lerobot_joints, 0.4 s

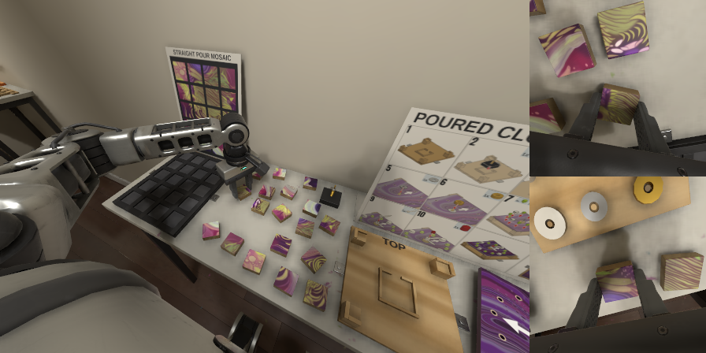R joints 69 107 -90 97 -86 68 -6, 245 -586 22, 0 0 -100, -10 -100 0, 41. L joints 62 56 -71 107 75 -91 -67, 418 254 21, 0 0 -100, -90 44 0, 41. Torso joints 376. Base. Head 25 44. Camera 115 35 433, 65 30 -69, 42 -91 0
{"right_j1.pos": 68.5, "right_j2.pos": 107.3, "right_j3.pos": -90.4, "right_j4.pos": 96.7, "right_j5.pos": -86.1, "right_j6.pos": 68.4, "right_j7.pos": -5.8, "right_grip.pos": 37, "left_j1.pos": 62.4, "left_j2.pos": 56.0, "left_j3.pos": -70.7, "left_j4.pos": 107.5, "left_j5.pos": 74.6, "left_j6.pos": -90.8, "left_j7.pos": -67.4, "left_grip.pos": 37, "t1.pos": 376.4, "forward.pos": 0.0, "left.pos": 0.0, "turn_left.pos": 0.0, "pan.pos": 25.0, "tilt.pos": 43.9}

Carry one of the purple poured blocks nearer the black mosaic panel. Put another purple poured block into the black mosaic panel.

{"right_j1.pos": 71.5, "right_j2.pos": 108.1, "right_j3.pos": -83.7, "right_j4.pos": 108.4, "right_j5.pos": -88.4, "right_j6.pos": 77.2, "right_j7.pos": -2.7, "right_grip.pos": 28, "left_j1.pos": 65.5, "left_j2.pos": 60.3, "left_j3.pos": -66.7, "left_j4.pos": 108.3, "left_j5.pos": 79.2, "left_j6.pos": -95.3, "left_j7.pos": -58.0, "left_grip.pos": 28, "t1.pos": 375.4, "forward.pos": 0.0, "left.pos": 0.0, "turn_left.pos": 0.0, "pan.pos": 24.9, "tilt.pos": 43.9}
